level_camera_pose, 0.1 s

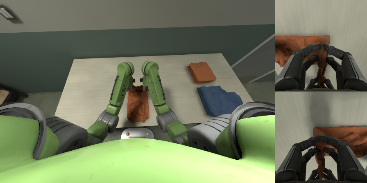R 68 652 366, -1 100 9, 0 9 -100, 0, tips 18 -7 144, 18 2 140, -18 10 144, -18 -9 143. L -66 653 365, 0 100 10, 0 -10 100, 0, tips 18 10 144, 18 -6 142, -18 -8 143, -18 9 143. Base. Head 0 63. Camera 783, 0 89 45, 100 0 0
R517663342499600509500509400000t500500500i500500500m500500500r500500500 L483663341500600510500490600000t500500500i500500500m500500500r500500500 B500500500 E500500

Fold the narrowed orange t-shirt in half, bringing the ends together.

R517663341500599510501510401000t500525485i500472481m500461473r500537474 L483663341500599510500490599001t500475486i500532479m500535476r500464475 B446500500
